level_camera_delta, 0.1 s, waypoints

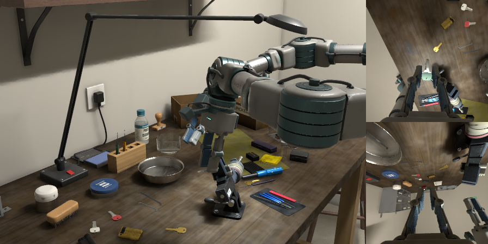R 18 433 1096, -47 70 -54, 73 -4 -68, 14. L 58 412 882, -20 98 -11, -49 0 87, 23. Base. Camera 1471, 0 33 94, 100 1 0

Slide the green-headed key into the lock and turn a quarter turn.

R533483468466513485500 L534498489500502499494 B500500500
